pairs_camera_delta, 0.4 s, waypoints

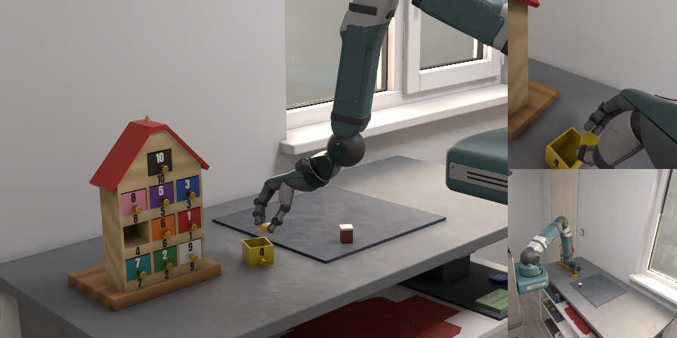R 26 112 1729, -38 92 6, -58 -29 76, 24, tips 15 28 124, 21 66 124, 4 68 125. Base. Camera 638, -3 -97 -26

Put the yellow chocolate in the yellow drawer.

position x=-22 y=+11 z=-11 rotation rx=+0.0 ry=-1.9 rz=-0.5 grip=-16 thumb thumb_x=+0 thumb_y=+4 thumb_z=-1 index index_x=+0 index_y=-1 index_z=+0 middle middle_x=+0 middle_y=-3 middle_z=-1 | base forward=+0 left=+0 turn_left=+0.0
